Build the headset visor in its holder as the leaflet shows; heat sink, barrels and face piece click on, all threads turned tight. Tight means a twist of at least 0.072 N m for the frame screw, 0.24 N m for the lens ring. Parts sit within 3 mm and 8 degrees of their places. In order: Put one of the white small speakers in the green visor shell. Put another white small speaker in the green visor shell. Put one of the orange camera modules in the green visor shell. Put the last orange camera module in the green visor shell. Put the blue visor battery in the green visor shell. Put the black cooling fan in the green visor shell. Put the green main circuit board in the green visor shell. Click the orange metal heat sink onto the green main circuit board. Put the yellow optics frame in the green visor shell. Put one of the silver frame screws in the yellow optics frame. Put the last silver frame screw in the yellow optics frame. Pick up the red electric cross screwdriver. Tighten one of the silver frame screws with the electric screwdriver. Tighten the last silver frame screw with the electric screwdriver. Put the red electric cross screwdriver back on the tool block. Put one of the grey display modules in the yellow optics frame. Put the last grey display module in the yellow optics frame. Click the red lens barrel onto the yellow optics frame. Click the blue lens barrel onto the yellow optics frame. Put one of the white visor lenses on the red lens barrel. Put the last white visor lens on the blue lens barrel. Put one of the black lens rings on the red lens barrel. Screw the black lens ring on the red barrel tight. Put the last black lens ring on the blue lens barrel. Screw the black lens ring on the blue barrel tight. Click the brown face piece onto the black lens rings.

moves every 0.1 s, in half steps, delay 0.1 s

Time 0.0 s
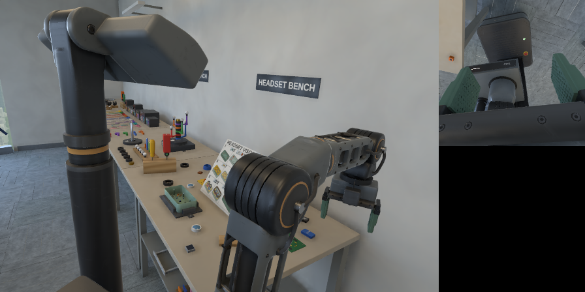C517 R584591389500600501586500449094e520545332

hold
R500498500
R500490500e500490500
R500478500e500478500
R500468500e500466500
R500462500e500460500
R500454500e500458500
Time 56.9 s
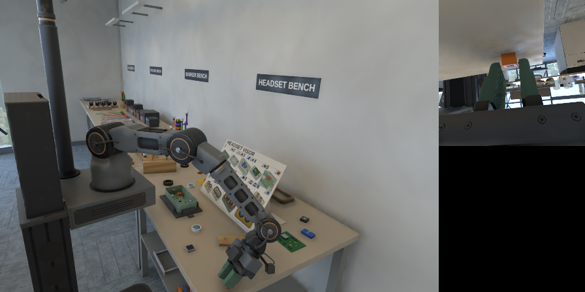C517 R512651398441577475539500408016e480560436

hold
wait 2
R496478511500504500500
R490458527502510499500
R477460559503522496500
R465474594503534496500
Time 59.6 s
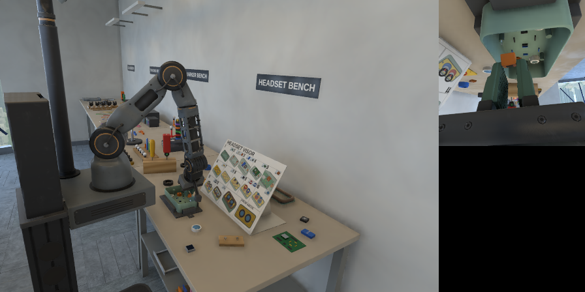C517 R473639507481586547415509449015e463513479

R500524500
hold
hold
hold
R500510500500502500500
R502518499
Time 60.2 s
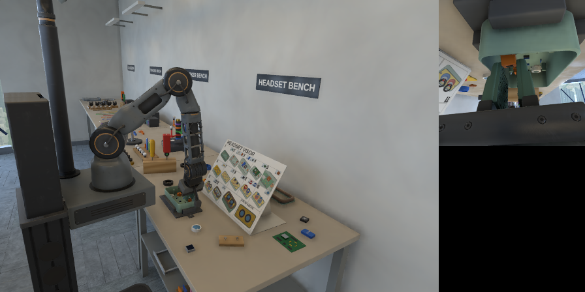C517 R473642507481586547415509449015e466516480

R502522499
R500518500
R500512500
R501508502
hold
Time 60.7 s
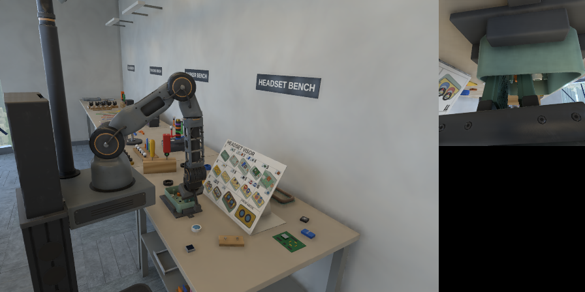C517 R473647507481586547414509449015e468520480

R498502501
R497502499
hold
hold
hold
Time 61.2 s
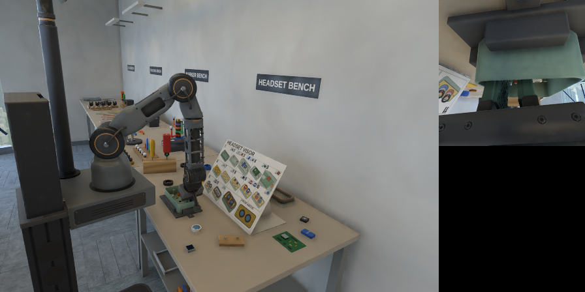C517 R473648507481586547414509449015e469520481

R500500500500500500503
hold
hold
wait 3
R500472500
R500440500
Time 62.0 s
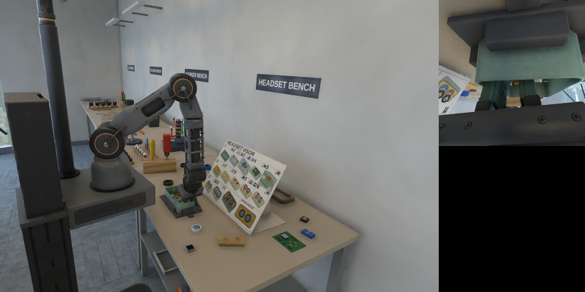C517 R473647507481586547414509449018e467518480

R497414499
R498398501
R500392500
R499390498
R499390498
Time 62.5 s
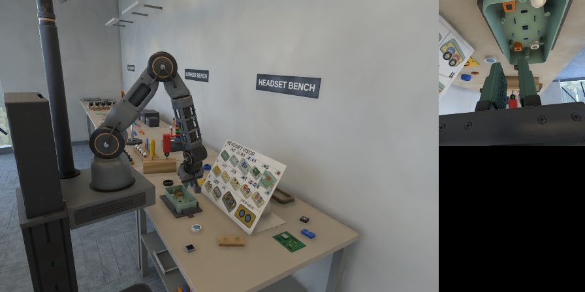C517 R473621507482586547414510449018e445499475

R498394501498500501500
R498414501
R500442500
R502470499
hold
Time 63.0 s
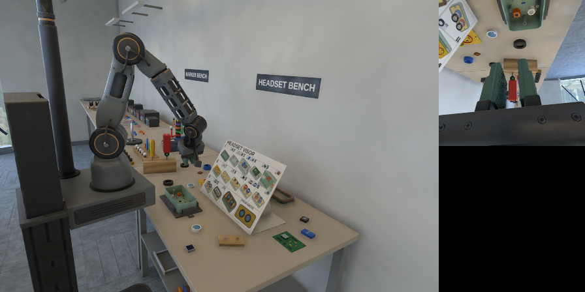C517 R473598507482587546414510449018e426491471

hold
hold
B503500500
B513500500
B527500500
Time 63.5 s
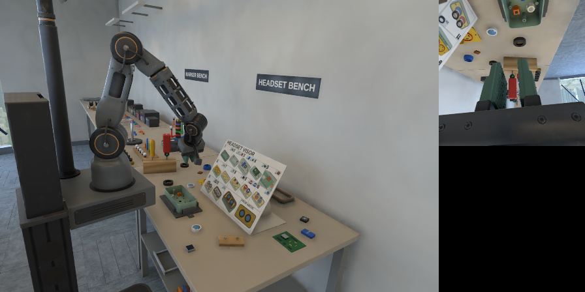C517 R473598507482587547414509449018e428491473

B539500500
R504500503 B549500500
B556500500
B560500500
B559500499
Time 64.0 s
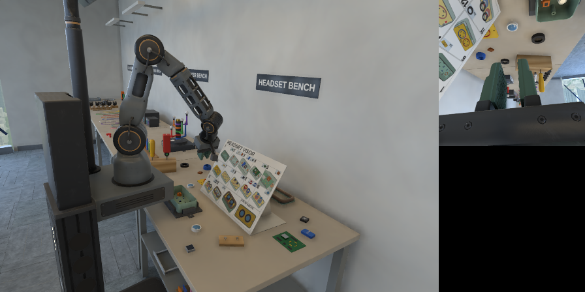C517 R493598523482587547414509449018e449491490

B556500499
B548500500
B538500500
B526500500
B513500500
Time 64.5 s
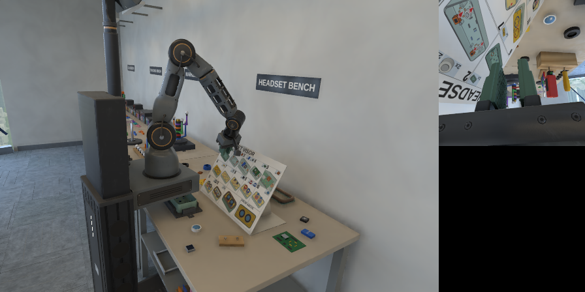C517 R514598540482587547414509449018e468491505

hold
hold
hold
hold
R500472500
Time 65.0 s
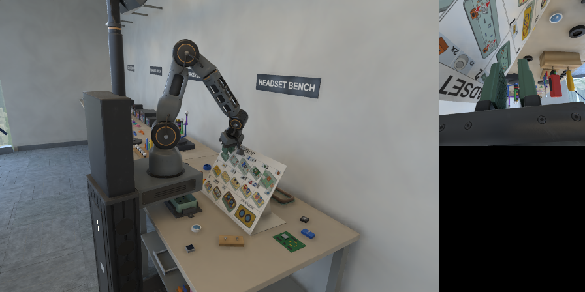C517 R516598541482587547414509449018e469491505

R500440500
R502412499
R509398496498504501540
R534400482497514499540
R561416469496524500540
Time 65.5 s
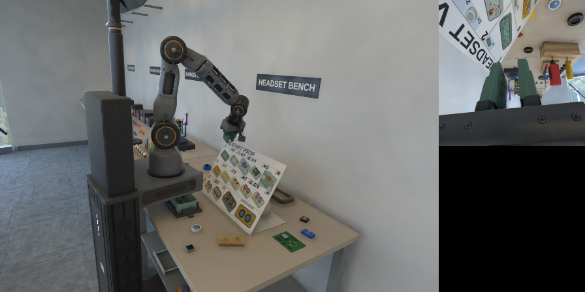C517 R517577540484587546413509452018e454489502

R586448457494534501540
R604476449494542501500
R609490445494544501500
R609498440492546502500
R607506436492546502500
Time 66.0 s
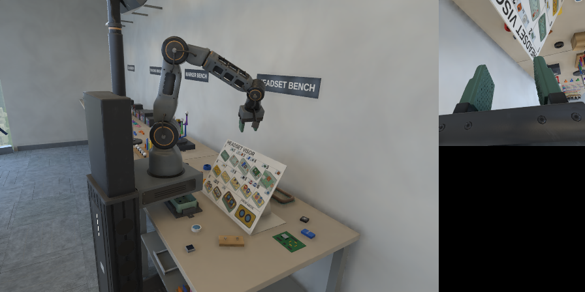C517 R543566527499590545401507484062e466491501

R603514432492546502500
R596524426492546502500
R591532422492546502500
R583544417493544503500
R573552415493542503500
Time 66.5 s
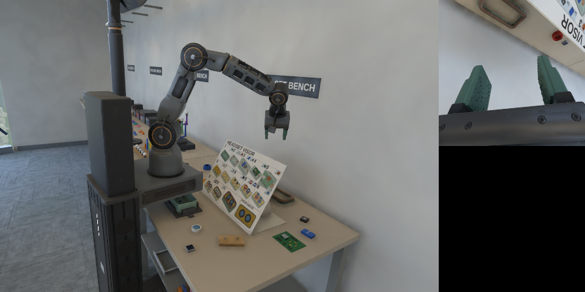C517 R569572507514593535404504526062e484497497

R565560412495542503500
R558566411495540504500
R555570410495540504500
R553570411495538504500
R549572417495536504500
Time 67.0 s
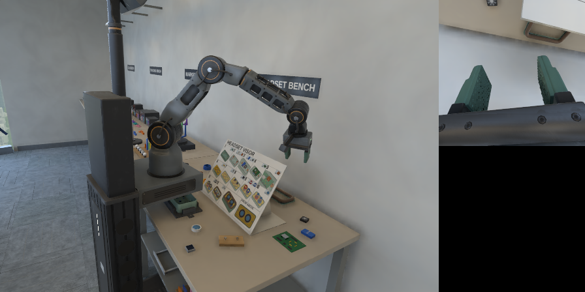C517 R585588483521595525420502560062e501509488

R545574426497532504500
R535578442497526504500
R524580458497518504500
R515578475498512501500
R507574488
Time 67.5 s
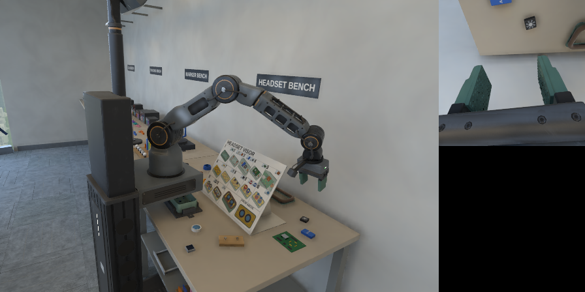C517 R595608467521596517437500578062e512524481

R502568495
R499564498
R500562500
R500562500
R500562500
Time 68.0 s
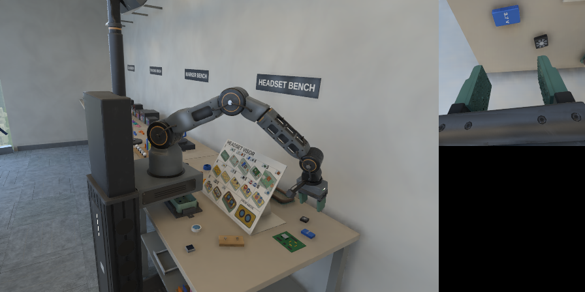C517 R595627466522596517438501578062e517533479

R500560500
R500554500
R500544500
R500526500
hold
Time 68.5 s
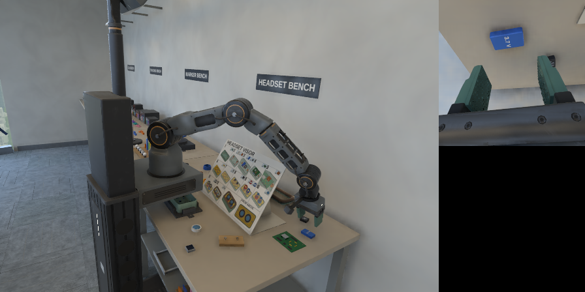C517 R595641466522596517438501578062e520541478

hold
R502518499500502500500
R506536499
R506542499
R504540498
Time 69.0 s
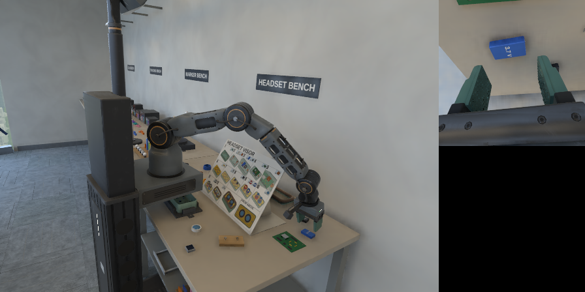C517 R596646466522596517439501579062e522546478

R502534499
R500528500
R498516501
R500506500
hold
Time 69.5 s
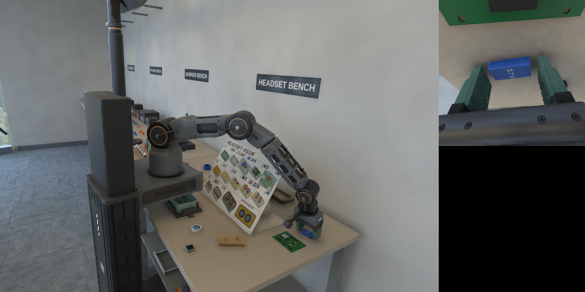C517 R596654465522596516439501579062e523551477

hold
R500498500500500500482
hold
hold
hold
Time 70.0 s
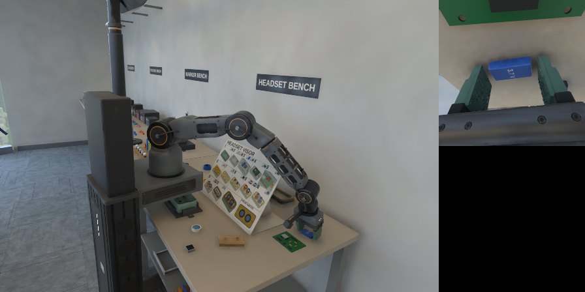C517 R597654465522596516439501579062e523551477

hold
hold
hold
hold
R488480497500496500500
R469464490500492500500
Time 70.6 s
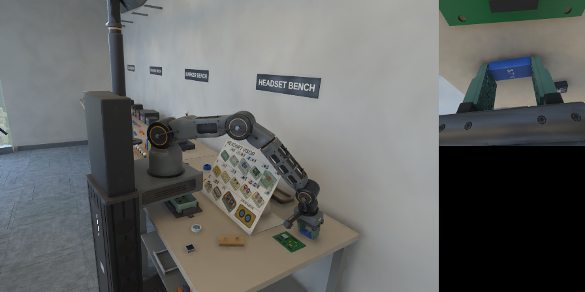C517 R596653465522596517438501579047e523549477

R433470479500482500500
R401488469501470502500
R386494465501466502500
R384494464500466500500
R382496465500466500500
